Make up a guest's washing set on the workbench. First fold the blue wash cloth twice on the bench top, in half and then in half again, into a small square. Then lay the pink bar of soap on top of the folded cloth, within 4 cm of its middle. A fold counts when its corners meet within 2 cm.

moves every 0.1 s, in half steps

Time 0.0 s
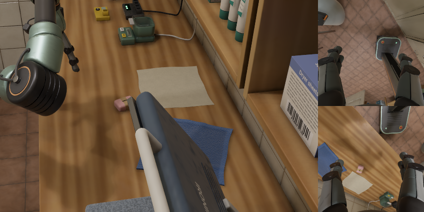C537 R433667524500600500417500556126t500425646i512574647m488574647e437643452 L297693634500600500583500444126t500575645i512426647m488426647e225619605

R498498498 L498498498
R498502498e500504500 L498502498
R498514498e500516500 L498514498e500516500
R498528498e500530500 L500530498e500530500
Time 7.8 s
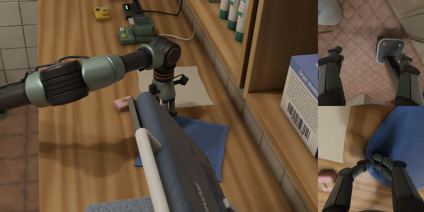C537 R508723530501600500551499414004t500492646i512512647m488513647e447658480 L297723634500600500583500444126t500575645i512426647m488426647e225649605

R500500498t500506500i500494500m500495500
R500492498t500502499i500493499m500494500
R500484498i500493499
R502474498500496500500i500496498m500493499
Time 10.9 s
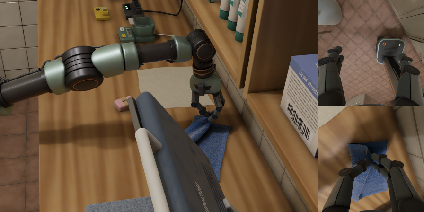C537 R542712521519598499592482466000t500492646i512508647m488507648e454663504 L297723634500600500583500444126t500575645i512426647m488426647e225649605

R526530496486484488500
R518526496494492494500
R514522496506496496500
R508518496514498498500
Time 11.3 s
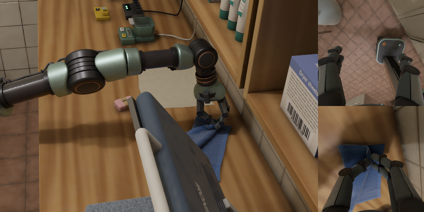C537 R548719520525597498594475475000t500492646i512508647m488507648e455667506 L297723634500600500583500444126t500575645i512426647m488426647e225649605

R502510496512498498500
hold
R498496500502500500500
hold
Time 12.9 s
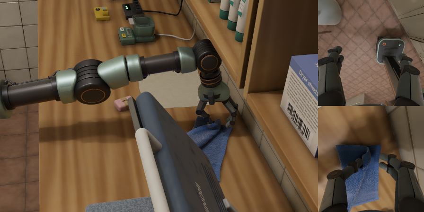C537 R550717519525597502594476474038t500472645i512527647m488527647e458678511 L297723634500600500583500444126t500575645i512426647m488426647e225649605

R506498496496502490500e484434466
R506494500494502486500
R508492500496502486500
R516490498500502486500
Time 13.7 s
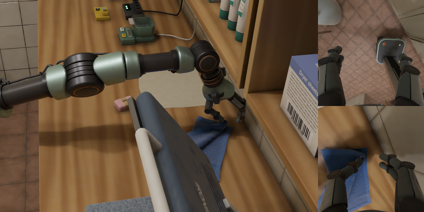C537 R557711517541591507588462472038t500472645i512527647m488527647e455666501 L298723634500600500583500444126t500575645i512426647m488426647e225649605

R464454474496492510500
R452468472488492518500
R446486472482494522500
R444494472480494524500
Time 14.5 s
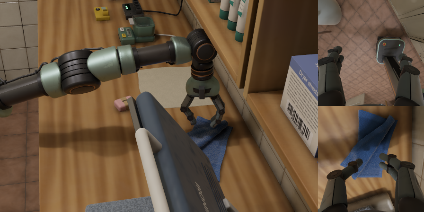C537 R535706505508600495599491488038t500472645i512527647m488527647e452662497 L298723634500600500583500444126t500575645i512426647m488426647e225649605

R440504468506490516500
R440508468508490512500
R442512470506490510500
R444516472504492508500
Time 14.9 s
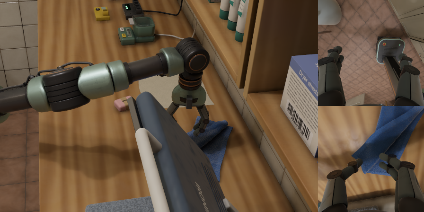C537 R522708498500600500600500495038t500472645i512527647m488527647e448661478 L297723633500600500583500444126t500575645i512426647m488426647e225649605

R446516474504492506500
R456514476504492506500
R466510484502494504500
hold
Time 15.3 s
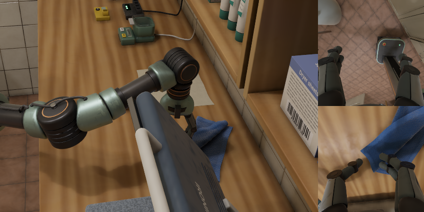C537 R514711495497600503600503500038t500472645i512527647m488527647e446675464 L297723633500600500583500444126t500575645i512426647m488426647e225649605

hold
hold
hold
hold
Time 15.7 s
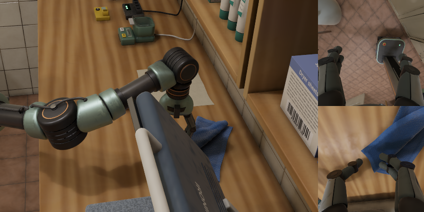C537 R514711495497600502600503500038t500472645i512527647m488527647e446675463 L297723634500600500583500444126t500575645i512426647m488426647e225649605

R496496496
hold
hold
hold
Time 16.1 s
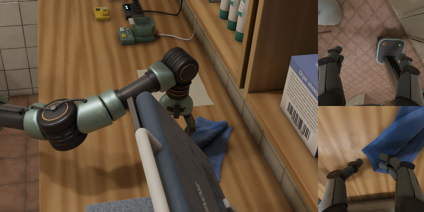C537 R514711494497600502600503500038t500472645i512527647m488527647e446676463 L297723634500600500583500444126t500575645i512426647m488426647e225649605

R496514502490510500500
R494530506480520502500
R492534508478522502500
R492530506480520500500
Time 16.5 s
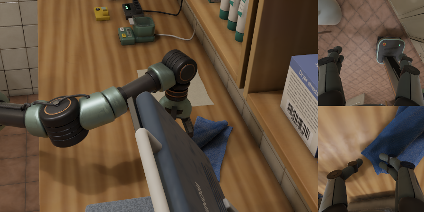C537 R513717495495599490599504486038t500472645i512527647m488527647e447675465 L297723634500600500583500444126t500575645i512426647m488426647e225649605

R494526502486514500500
R496522500492508500500
R498518500
R498516500
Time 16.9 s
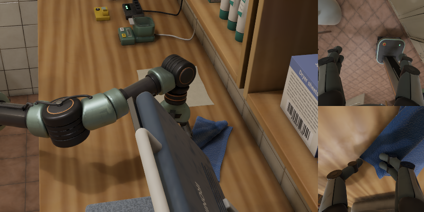C537 R513722496494599485598503481038t500472645i512527647m488527647e448676466 L297723634500600500583500444126t500575645i512426647m488426647e225649605

R498512500
R496508500
R496508500500500500500
hold
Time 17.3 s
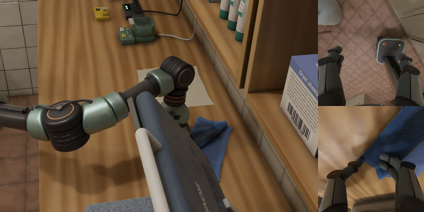C537 R513723496496599484598501481039t500472645i512528646m488527647e448679465 L297723634500600500583500444126t500575645i512426647m488426647e225649605

R498506498500500502500
hold
R498506500498500502500
R496508500488498494500
R494508502478498486500i500499501
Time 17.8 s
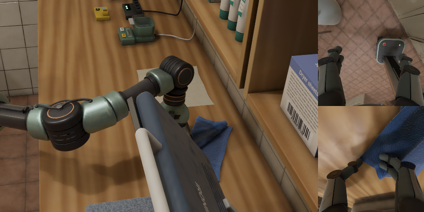C537 R513723496498598481598498481038t500472645i512527646m488527647e448679465 L297723634500600500583500444126t500575645i512426647m488426647e225649605

R496506502484498490500
hold
hold
R500506498500500500500t500503501i500495500m500496500
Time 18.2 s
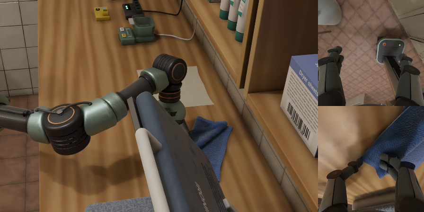C537 R512723496503597474598492482038t500472645i512527647m488527647e448681464 L297723634500600500583500444126t500575645i512426647m488426647e225649605

Rt500504501i500494500m500495500
Rm500495500
Rt500505500i500494500m500495500
Rt500506500i500494500m500495500
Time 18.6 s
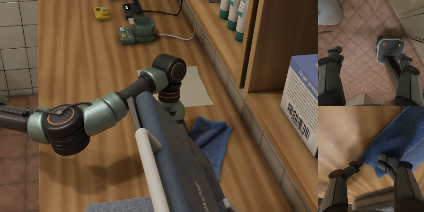C537 R512723496503597474598492482031t500474646i512523647m488522647e448681464 L297723634500600500583500444126t500575645i512426647m488426647e225649605

Rt500506500m500495500
R502506498t500506500i500494500m500495500
Rt500506500m500495500
Rt500506500i500494500m500495500
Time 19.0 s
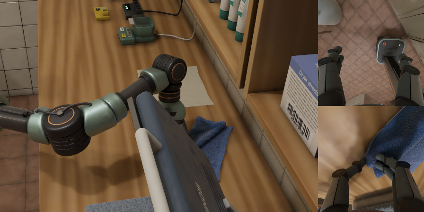C537 R512723496503596474598492482020t500481646i512519647m488517647e448681464 L297723634500600500583500444126t500575645i512426647m488426647e225649605

Rt500506500i500499500m500495500
Rt500506500m500495500
Rt500506500i500501500m500495500
Rt500506500m500495500
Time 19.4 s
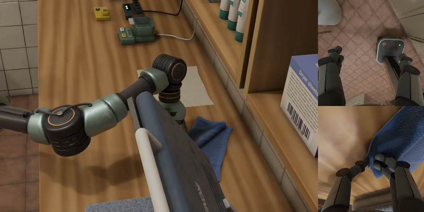C537 R512723496503596474598492481009t500488646i512518646m488511647e448682464 L297723634500600500583500444126t500575645i512426647m488426647e225649605

Rt500506500m500494500
Rt500506499m500494499
Rt500507499m500493499
Rt500503499m500497499
Rt500507497i500496499m500493497
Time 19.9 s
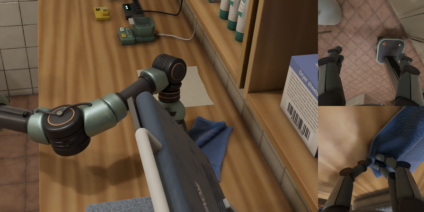C537 R512723496503596474598492482005t500492647i512519647m488509648e448681464 L297723634500600500583500444126t500575645i512426647m488426647e225649605

R500506498t500511494i500493498m500489495
Rt500514493i500491497m500487494
R500504498502500502500
R500498498514500510500
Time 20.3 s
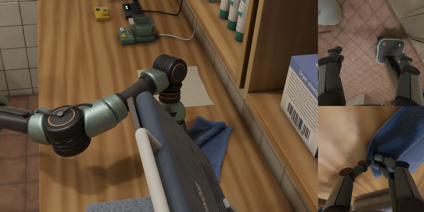C537 R512723496503597474598492482001t500494646i512514645m488509648e448682464 L297723634500600500583500444126t500575645i512426647m488426647e225649605

R502492496526502516500
R504486494530502514500
R504480494526502510500t500509496i500499500m500490496
R504476494518504502500t500506498i500501501m500492498
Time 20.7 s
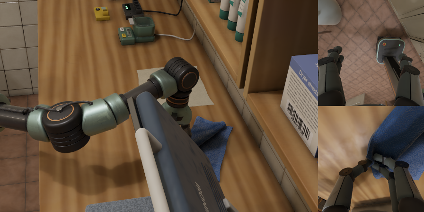C537 R513721496493599493598506480000t500494646i512514645m488509648e448679465 L297723634500600500583500444126t500575645i512426647m488426647e225649605

R504474494510510494500
R508470494506520490500t500507497m500492497
R514468490504528490500i500499500
R516468488502534492500
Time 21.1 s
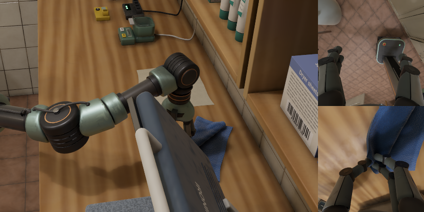C537 R516715494498600499595502468001t500493646i512515646m488508648e447678463 L297723634500600500583500444126t500575645i512426647m488426647e225649605

R518470490500534494500
R522472490500532498500
R524476490500530500500
R528478490500530500500
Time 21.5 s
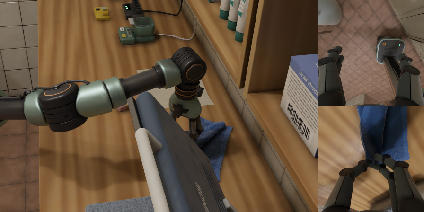C537 R521710492499600500584500446001t500493646i512515646m488509648e446667469 L297723634500600500583500444126t500575645i512426647m488426647e225649605

R528480490500528498500
R524484492500522498500
R516490496500516498500
R508494498
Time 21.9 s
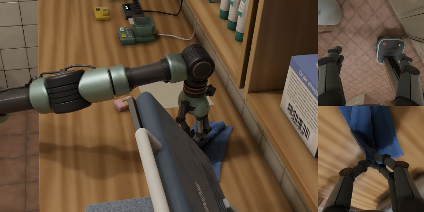C537 R526707491500600499573499432001t500493646i512515646m488509648e449663478 L297723634500600500583500444126t500575645i512426647m488426647e225649605

R500496498
hold
hold
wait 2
R498498500
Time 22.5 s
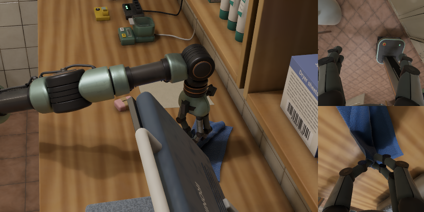C537 R526707491500600500573499432001t500493646i512515646m488509648e449663479 L297723634500600500583500444126t500575645i512426647m488426647e225649605

hold
R498498500
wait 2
R516506486500514494500
R534516472500528490500
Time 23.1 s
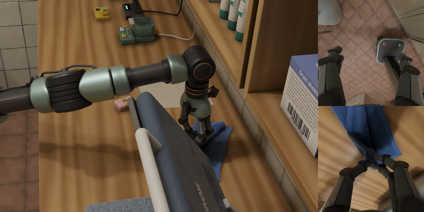C537 R528708490502600500571498430001t500493646i512515646m488509648e449663479 L297723634500600500583500444126t500575645i512426647m488426647e225649605

R538522466500532488500
R532520470500528490500
R526520474500522490500
R520518482500518492500
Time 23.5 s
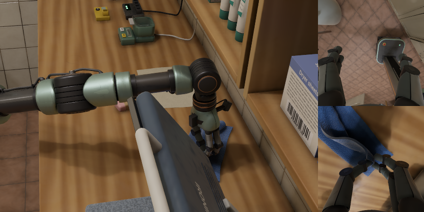C537 R535713484509600499555494417001t500494646i512515646m488509648e452667482 L297723634500600500583500444126t500575645i512426647m488426647e225649605

R514520486500516494500
R512520486498514496500
R508524488498510496500
R504522490498506498500
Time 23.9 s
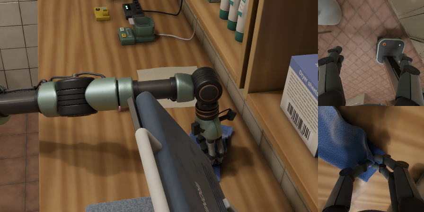C537 R539719481512599497545491411001t500494646i512515646m488509648e453669482 L297723634500600500583500444126t500575645i512426647m488426647e225649605

R500512494500502498500
hold
hold
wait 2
Rt500504498i500500499m500494497
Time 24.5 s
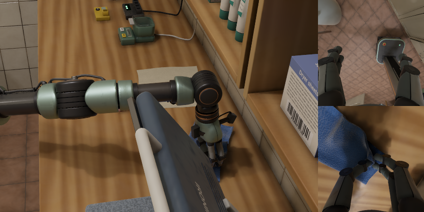C537 R539720480513599496545491411001t500494646i512515646m488509648e452670481 L297723634500600500583500444126t500575645i512426647m488426647e225649605

R500496498t500495499i500504500m500503498
R504496494504500498500t500484500i500509501m500512499
R508496490506500494500t500481500i500509501m500515499
R512496484500500490500t500484500m500514500
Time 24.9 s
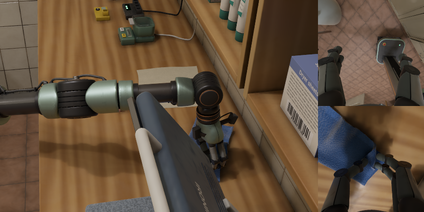C537 R540720479514599499545492411021t500481646i512521646m488518647e453671481 L297723634500600500583500444126t500575645i512426647m488426647e225649605

R516494482494502486500t500492500m500507500
R518492484492502486500t500498500
R520486484494500486500i500501500
R520474482500498484500
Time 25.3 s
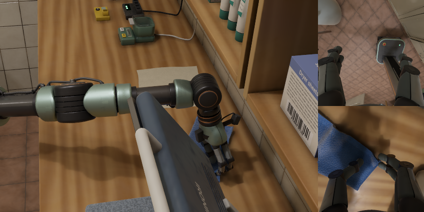C537 R545719476524597494543484411034t500474646i512525647m488525647e452671478 L297723634500600500583500444126t500575645i512426647m488426647e225649605

R518464480506500482500
R510468486508504488500
R500478494506510496500
R496482502506522500500
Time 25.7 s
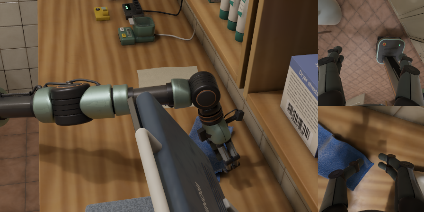C537 R548713473531595498539485409034t500474646i512525647m488525647e451670476 L297723633500600500583500444126t500575645i512426647m488426647e225649605

R494484504510532500500
R492486502514544500500
R490486500518554500500
R490486502520564500500
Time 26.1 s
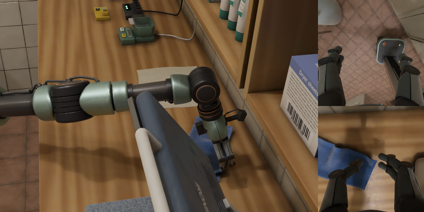C537 R547710474530595497510494401034t500474646i512525647m488525647e450669477 L297723634500600500583500444126t500575645i512426647m488426647e225649605

R490488504522570502500
R488490506524574502500
R488490506524578502500
R488492506526582502500
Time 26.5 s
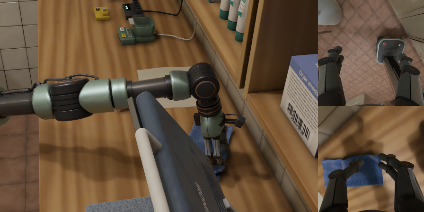C537 R545709475528596498458510410034t500474646i512525647m488525647e450667477 L297723634500600500583500444126t500575645i512426647m488426647e225649605

R488492504524586502500
R488494506524584502500
R488492506522582502500
R488494504522580502500
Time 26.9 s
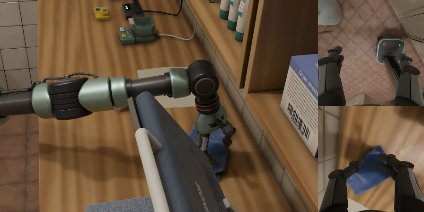C537 R543708476525597498414522453034t500474646i512525647m488525647e450667477 L297723634500600500583500444126t500575645i512426647m488426647e225649605

R488496504520576502500
R488498504518570502500
R490496502516566504500
R490496502516566504500
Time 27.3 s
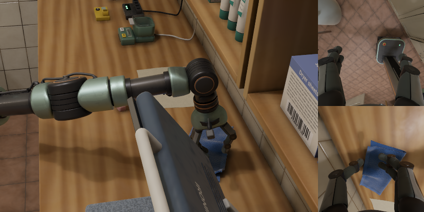C537 R541707477523597499403523505034t500474646i512525647m488525647e450666477 L297723634500600500583500444126t500575645i512426647m488426647e225649605

R490498504516564502500
R490498504516564502500
R490498502514564504500
R490498504514566504500
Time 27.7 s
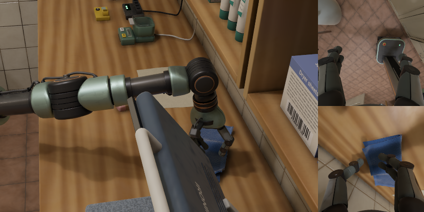C537 R540708478520598500413518546034t500474646i512525647m488525647e450666478 L297723634500600500583500444126t500575645i512426647m488426647e225649605

R490498506514564504500
R490498504514564504500
R490498502512564504500
R490500502512564504500
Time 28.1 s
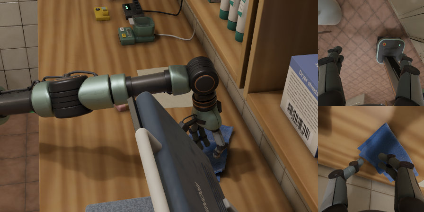C537 R538708479517599500449509585034t500474646i512525647m488525647e450666478 L297723634500600500583500444126t500575645i512426647m488426647e225649605

R490500504512564504500
R490502504512564504500
R490502502510564506500
R490502502510564506500
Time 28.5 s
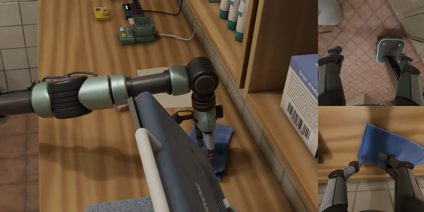C537 R536709480515599501487501599034t500474646i512525647m488525647e450666478 L297723634500600500583500444126t500575645i512426647m488426647e225649605

R492500504510562504500
R492502502508548504500
R494500500506534504500
R496500500502516502500
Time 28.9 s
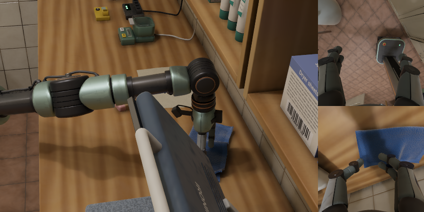C537 R535709480511599502526495596034t500474646i512525647m488525647e450666479 L297723634500600500583500444126t500575645i512426647m488426647e225649605

hold
hold
hold
R508498514502500494500t500492500i500508500m500508500
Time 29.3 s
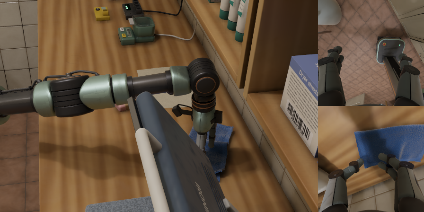C537 R535710480511599502531495595034t500474646i512525647m488525647e450666479 L297723634500600500583500444126t500575645i512426647m488426647e225649605

R520498528502500490500t500484500i500516500m500517500
R524498532502500488500t500477500i500523500m500524500
R524500530500500488500t500476500i500525500m500525500
R522500528500500490500
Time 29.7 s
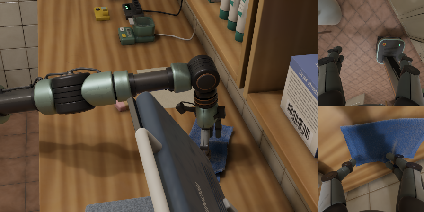C537 R539710486518598503530492595070t500456646i512543647m488543647e451666481 L297723634500600500583500444126t500575645i512426647m488426647e225649605

R520502526500500492500t500491499
R518504524500500492500
R518504524498500492500
R516504522498500492500
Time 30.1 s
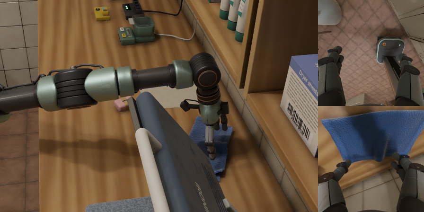C537 R545711492524597502530491595095t500444645i512556647m488556647e452666486 L297723634500600500583500444126t500575645i512426647m488426647e225649605

R514506520498500494500
R512508516498500494500
R512508514496502494500
R510512514496502496500
